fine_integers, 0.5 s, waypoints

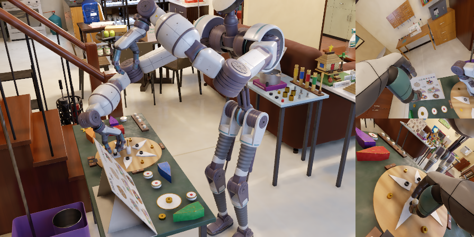R 677 -253 853, 1 1 -100, -100 6 -1, 23, tips 22 36 153, 30 80 154, 6 80 155. L 694 6 1371, -1 0 -100, -100 0 1, 50, tips 22 -23 153, 30 -93 155, 6 -93 154. Camera 1435 1262 1819, -56 -70 -43, -77 64 -3
67660,-25347,85267,-21466,22830,-2,2294,2177,3642,15345,3023,7989,15428,604,7964,15481,69366,634,137083,22176,-22173,-47,5009,2156,-2277,15305,2962,-9321,15472,607,-9330,15430

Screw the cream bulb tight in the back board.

67509,-25195,85196,-21476,22883,-54,1468,2177,4242,15345,3023,7589,15528,604,7363,15481,69359,654,137067,22174,-22170,-43,5068,2162,-2226,15364,2963,-9415,15475,605,-9321,15490
